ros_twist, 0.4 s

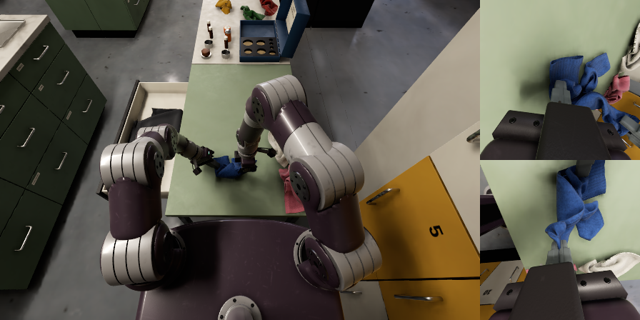R 420 -26 246, 1 0 -100, 100 9 1, 5. L 483 108 145, 1 -58 -82, 0 -82 58, 0. Base. Head 0 60. Camera 10 1 1026, 50 0 -87, 0 -100 0

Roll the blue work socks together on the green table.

right_twist: {linear: {x: -0.068, y: -0.028, z: -0.035}, angular: {x: 0.00, y: 0.02, z: 0.70}}
right_gripper: {position: 0.000}
left_twist: {linear: {x: 0.000, y: 0.000, z: 0.000}, angular: {x: 0.00, y: 0.00, z: 0.00}}
left_gripper: {position: 0.000}
cmd_vel: {linear: {x: 0.000, y: 0.000}, angular: {z: 0.000}}
head: {pan: 0.00, tilt: 0.00}
